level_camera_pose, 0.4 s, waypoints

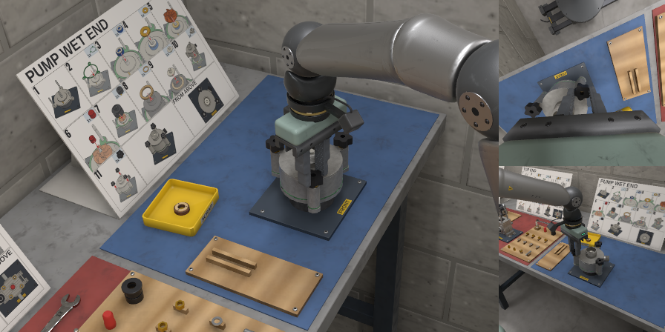R 44 734 888, 0 100 0, -74 0 -67, 28. Camera 1714, -5 62 78, 100 8 0
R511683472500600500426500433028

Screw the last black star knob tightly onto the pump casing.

R511683472500600500426500433043
